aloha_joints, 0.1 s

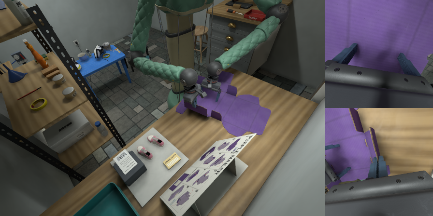R joints 13 33 -15 102 42 -97 -8, 700 -359 128, 8 14 -99, 49 -87 -9, 2. L joints 57 12 -102 90 50 -63 28, 605 -189 16, 10 -18 -98, -87 -49 0, 109. Torso joints 930. Base. Camera 1234 -705 860, -63 18 -76, 41 90 -13
[0.997, 0.212, -1.773, 1.574, 0.877, -1.101, 0.492, 0.99, 0.228, 0.581, -0.261, 1.782, 0.741, -1.697, -0.143, 0.02, 0.930, 0.000, 0.000, 0.000]

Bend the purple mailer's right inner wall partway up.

[0.986, 0.208, -1.778, 1.555, 0.869, -1.085, 0.486, 1.00, 0.228, 0.582, -0.260, 1.785, 0.744, -1.700, -0.141, 0.33, 0.929, 0.000, 0.000, 0.000]
